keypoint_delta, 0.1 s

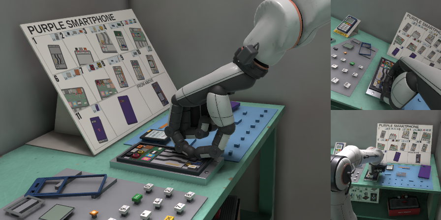R 42 317 688, -12 98 -14, -83 -2 55, 0, tips 24 57 154, 27 75 156, 9 62 96, -14 59 85, -30 57 77. Base. Camera 1098, -2 30 95, 100 5 0

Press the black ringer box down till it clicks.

R501511500501500500501500500t502508496i502491495m500500500r500500501l501500500 B500500500
